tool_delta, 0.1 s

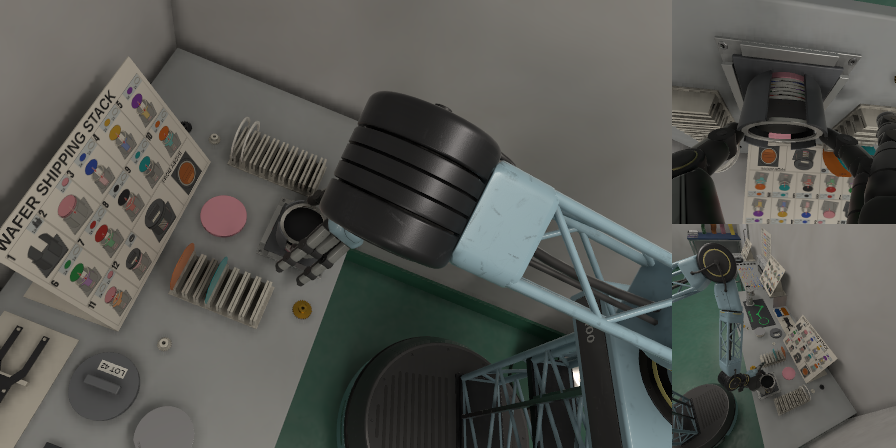R 116 933 454, -60 78 17, -27 0 -96, 95, tips 0 -63 175, 30 115 165, 0 56 178, -30 115 165. Camera 1008, 17 88 44, 98 -19 0

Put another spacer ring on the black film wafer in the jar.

R509500511500490500485t500503500i500500500m500495500r500500500
